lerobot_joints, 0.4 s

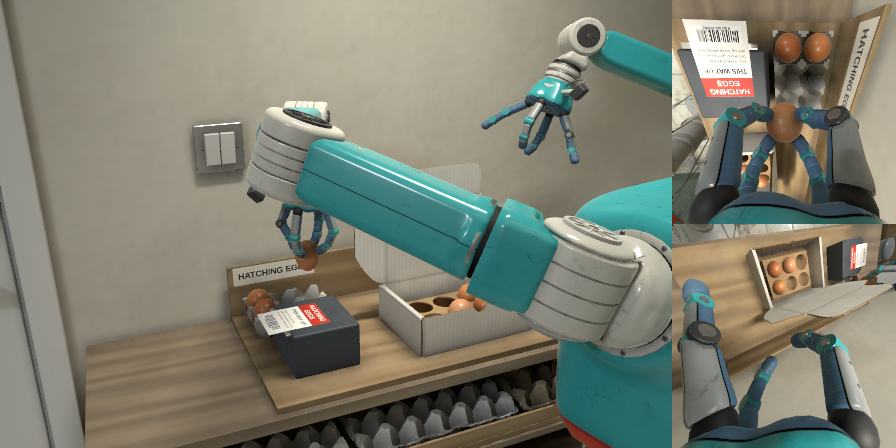R joints 96 57 -57 88 117 -85 35, 489 -130 1169, 6 49 -87, 91 33 25, 126, tips 0 -90 114, 20 0 123, 0 92 112, -20 0 123. L joints 102 59 -92 75 -72 84 72, 567 296 1034, 7 0 -100, 79 61 6, 33, tips 0 25 122, 24 0 122, 0 -22 121, -23 0 122. Torso joints 415. Camera -304 722 1387, 83 -46 -31, -49 -87 -3
{"right_j1.pos": 96.1, "right_j2.pos": 57.2, "right_j3.pos": -56.7, "right_j4.pos": 87.6, "right_j5.pos": 117.1, "right_j6.pos": -85.4, "right_j7.pos": 34.6, "right_grip.pos": 100, "right_thumb_x.pos": 0.0, "right_thumb_y.pos": -90.4, "right_thumb_z.pos": 113.5, "right_index_x.pos": 19.6, "right_index_y.pos": 0.0, "right_index_z.pos": 123.0, "right_middle_x.pos": 0.0, "right_middle_y.pos": 91.9, "right_middle_z.pos": 111.6, "right_ring_x.pos": -20.1, "right_ring_y.pos": 0.0, "right_ring_z.pos": 123.2, "left_j1.pos": 102.4, "left_j2.pos": 58.9, "left_j3.pos": -92.2, "left_j4.pos": 75.1, "left_j5.pos": -71.7, "left_j6.pos": 83.5, "left_j7.pos": 72.2, "left_grip.pos": 26, "left_thumb_x.pos": 0.0, "left_thumb_y.pos": 24.9, "left_thumb_z.pos": 122.2, "left_index_x.pos": 23.8, "left_index_y.pos": 0.0, "left_index_z.pos": 122.0, "left_middle_x.pos": 0.0, "left_middle_y.pos": -21.5, "left_middle_z.pos": 120.9, "left_ring_x.pos": -22.6, "left_ring_y.pos": 0.0, "left_ring_z.pos": 121.6, "t1.pos": 415.2}

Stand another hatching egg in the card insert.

{"right_j1.pos": 96.0, "right_j2.pos": 57.2, "right_j3.pos": -56.7, "right_j4.pos": 87.5, "right_j5.pos": 117.1, "right_j6.pos": -85.4, "right_j7.pos": 34.5, "right_grip.pos": 100, "right_thumb_x.pos": 0.0, "right_thumb_y.pos": -90.8, "right_thumb_z.pos": 113.8, "right_index_x.pos": 20.4, "right_index_y.pos": 0.0, "right_index_z.pos": 123.3, "right_middle_x.pos": 0.0, "right_middle_y.pos": 91.7, "right_middle_z.pos": 111.7, "right_ring_x.pos": -20.2, "right_ring_y.pos": 0.0, "right_ring_z.pos": 123.2, "left_j1.pos": 107.7, "left_j2.pos": 64.1, "left_j3.pos": -89.9, "left_j4.pos": 95.7, "left_j5.pos": -71.0, "left_j6.pos": 83.4, "left_j7.pos": 89.0, "left_grip.pos": 15, "left_thumb_x.pos": 0.0, "left_thumb_y.pos": 16.5, "left_thumb_z.pos": 119.2, "left_index_x.pos": 10.7, "left_index_y.pos": 0.0, "left_index_z.pos": 117.0, "left_middle_x.pos": 0.0, "left_middle_y.pos": -10.7, "left_middle_z.pos": 116.8, "left_ring_x.pos": -11.0, "left_ring_y.pos": 0.0, "left_ring_z.pos": 117.0, "t1.pos": 415.0}
